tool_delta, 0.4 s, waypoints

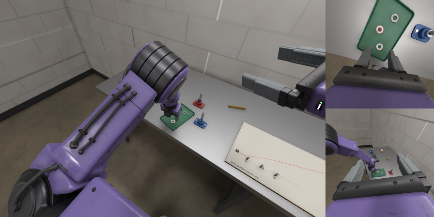R 212 159 259, -46 22 86, 80 -30 51, 94. L 53 609 502, 13 97 22, 87 0 -50, 49. Camera 1496, 0 74 68, 100 0 0

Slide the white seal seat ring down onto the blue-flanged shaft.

R500500499500500500500 L500501510500501500500
